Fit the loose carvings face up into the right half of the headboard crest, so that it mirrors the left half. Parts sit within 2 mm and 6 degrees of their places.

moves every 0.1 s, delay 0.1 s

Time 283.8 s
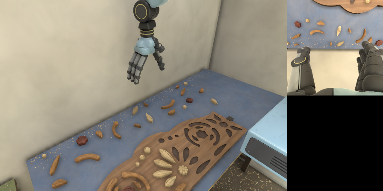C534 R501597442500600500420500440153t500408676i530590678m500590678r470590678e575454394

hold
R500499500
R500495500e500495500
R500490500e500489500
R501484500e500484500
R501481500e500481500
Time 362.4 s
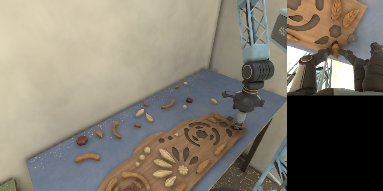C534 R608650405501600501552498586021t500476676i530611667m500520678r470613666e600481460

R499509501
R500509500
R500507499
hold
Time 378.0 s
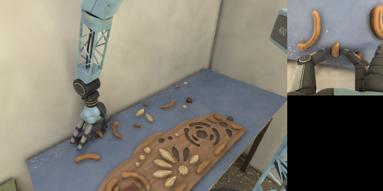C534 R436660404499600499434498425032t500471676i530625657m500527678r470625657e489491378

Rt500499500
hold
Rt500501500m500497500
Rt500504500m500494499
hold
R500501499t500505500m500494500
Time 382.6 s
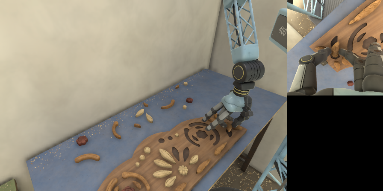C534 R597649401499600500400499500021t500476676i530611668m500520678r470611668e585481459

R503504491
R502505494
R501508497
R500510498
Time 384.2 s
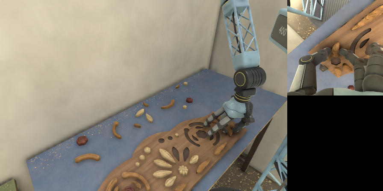C534 R598655398498600500400498499023t500476676i530611668m500522679r470611668e585489459

Rt500493500i500505497m500506499r500504497
Rt500492500i500508494m500505500r500509493
Ri500509493m500503500r500511492
R500498500t500495500i500506495r500509493
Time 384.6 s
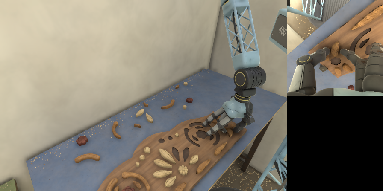C534 R598655398498600500400498499034t500470675i530616664m500527678r470616664e585489459

R500488501i500505495r500505495
R499479506t500501500i500505496r500502498
R496479524501498500500t500503500r500504496
R492485544501495500500t500504500r500505496
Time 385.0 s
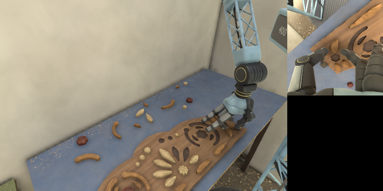C534 R597649400498600500400498498037t500467676i530620662m500527678r470620661e585484459

R489493559501493500500i500505496e494461493
R488498563501492500500e496468494
R488500564501491500500i500502498r500501499e495478494
R487500564502491500500e496483495
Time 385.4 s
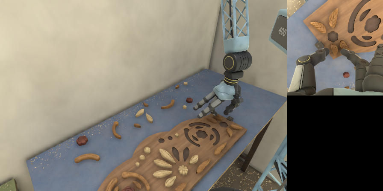C534 R592646424498600502401498488034t500470675i530624657m500527678r470625657e583469456

R487500564502490500500e501487497
R488500564502489500500e504491498
R489500564502489500500e507494500
R488500563503489501500
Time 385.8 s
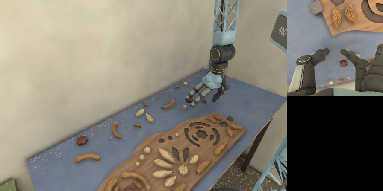C534 R586647450497600503404498473034t500471675i530624657m500527678r470625657e583463455

R487499563503488501500
R488500563503488501500
R488500564502489501500
R488500563502489501500
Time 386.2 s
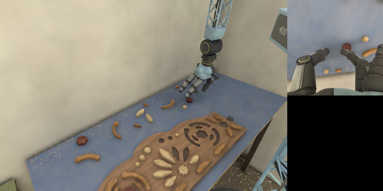C534 R580646477495600506410498457034t500471675i530624657m500527678r470625657e588463456

R488500563502490501500
R488500563503490501500
R488500563502491502500
R489502561502492502500
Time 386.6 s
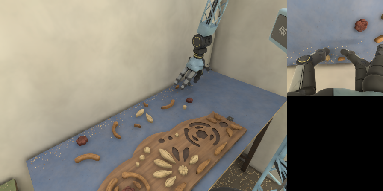C534 R574646503494600507417499444034t500471675i530624657m500527678r470625657e597470458

R491507553502494501500
R492513541502495501500
R494518522
R498518507
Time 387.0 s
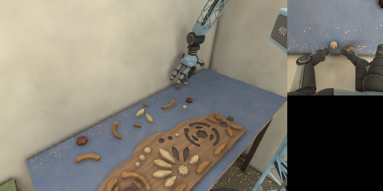C534 R570650523491599507423498437034t500471675i530624657m500527678r470625657e604483461

R500512499501499500500
hold
hold
hold
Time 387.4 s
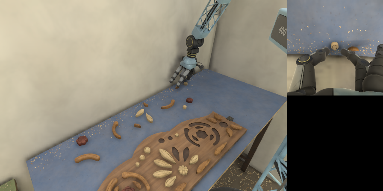C534 R569654524491599508423498436034t500471675i530624657m500527678r470625657e604489461

R501502499t500499500m500501500
R502504498
R502506498
R501507499
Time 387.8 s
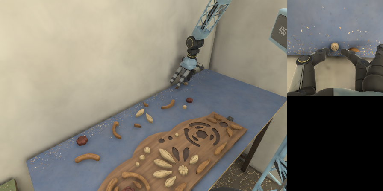C534 R570655523491599508423498436035t500470676i530624657m500528678r470625657e604490461

R500510500
R500513500
R500511499
R500506500
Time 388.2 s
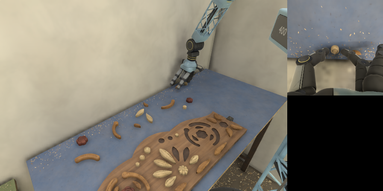C534 R570659523491599508423498436036t500470676i530624657m500528678r470625657e604494461

hold
R500502499
Rt500499501
hold
Rt500500501m500499500
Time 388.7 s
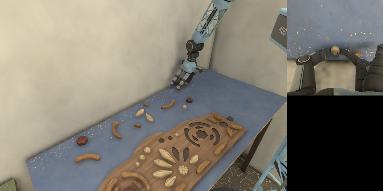C534 R570660524491599508423499436035t500470675i530624657m500528678r470625657e604495461

Rt500504500m500496500
hold
Rt500504500m500496500
Rt500504500m500496500
Rt500504500m500496500
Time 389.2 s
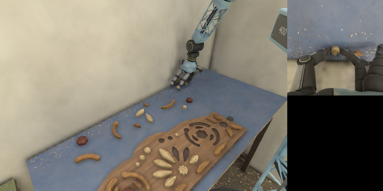C534 R571660524492599509423499436029t500472676i530624657m500525678r470625657e603495461

Rt500505500m500496500
Rt500501500m500498500r500499500
R499500498t500502499i500495504m500497499r500496503
R499489499t500504499i500494505m500496499r500493505
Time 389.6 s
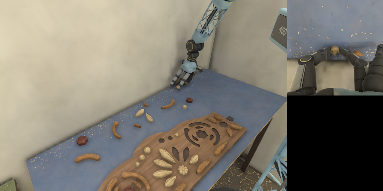C534 R571660524492599509423499436026t500474676i530624657m500523678r470623658e603495461

R498477497500500501500i500493506
R492467485t500503499i500493506m500496499r500495504
R485468467500498500500i500494504r500497503
R476479453500497500500i500497502r500497503
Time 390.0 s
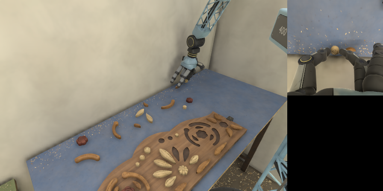C534 R569650519491599509423499436025t500475676i530616664m500522678r470617663e603486461

R472493443499496500500r500495504
R471500439499496500500i500499501
R472500439499495500500
R471499439499495500500
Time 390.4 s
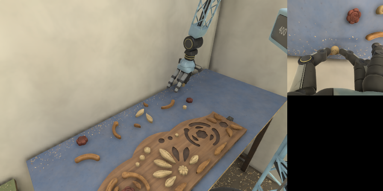C534 R558647496490599508427499432025t500475676i530614666m500522678r470613666e590471458

R471500439499495499500
R471500439500495499500
R471500439500494500500
R471499439499494500500e448494479
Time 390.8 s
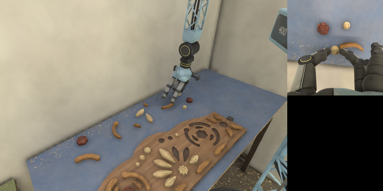C534 R547647470490599508432499426025t500475676i530612667m500522678r470612667e567465451

R472500439499494500500e447497476
R471501440500494500500e444499472
R470500439500494499500e442500467
R471500439499494499500
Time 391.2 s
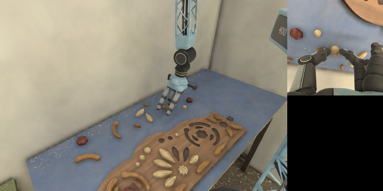C534 R536647444489599507439499421025t500475676i530612667m500522678r470612667e544463440

R472500439499495500500
R472500440500495500500
R471500440500495500500
R471500439500495500500
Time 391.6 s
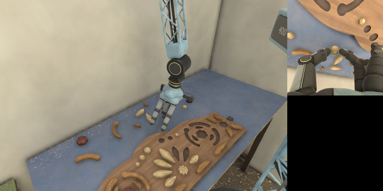C534 R524647418489599506445499416025t500475676i530612667m500522678r470612667e522464423

R472500440500496500500e457504451
R475501446500497500500e464503455
R478502455500498500500e471503460
R485505468499498500500e480506472
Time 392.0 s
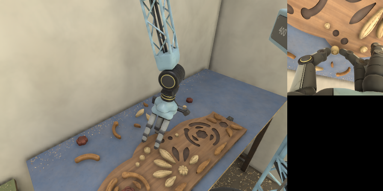C534 R514648394489599505450499414025t500475676i530612667m500522678r470612667e505465402

R491507481e488507484
R497506493e496507496
Re500503501
hold
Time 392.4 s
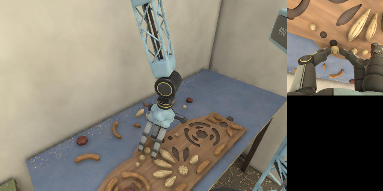C534 R511650387489599504451498413025t500475676i530612667m500522678r470612667e499468393

hold
R505500500
R509500500498500501500
R510502500
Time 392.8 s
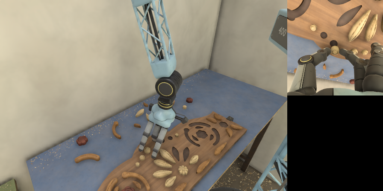C534 R512650387489599504451498413025t500475676i530612667m500522678r470612667e499468394

R508505500498500502500e508507516
R503508499e506510513
R501509499
R500508500
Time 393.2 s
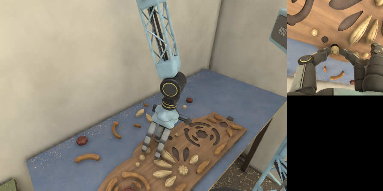C534 R514652387487599502451495413025t500475676i530612667m500522678r470612667e502471401

R500506500
R500503500
R500501500
hold
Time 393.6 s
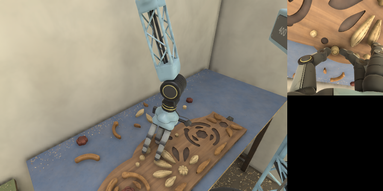C534 R515654387487599502451495413025t500475675i530612667m500523678r470612667e502474401

hold
Rt500501500m500497499
Rt500501500m500499500
Rt500499500m500501500
Rm500501500
Rt500498500m500501500
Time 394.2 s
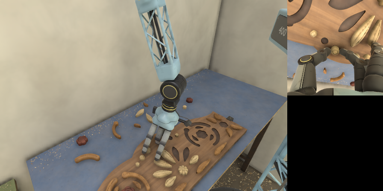C534 R515654387487599502451495413026t500475675i530612667m500524678r470612667e501474401

Rt500497500m500501500
Rt500496500m500502499
hold
Rt500496501m500501500
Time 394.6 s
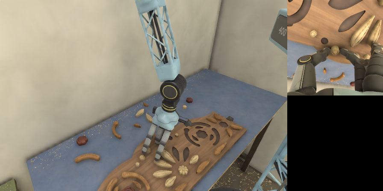C534 R515654387487599502451495413028t500474675i530612667m500525679r470612667e502474401

hold
R500495501
R499484501
R491479510500499499500t500499500i500504497r500504497
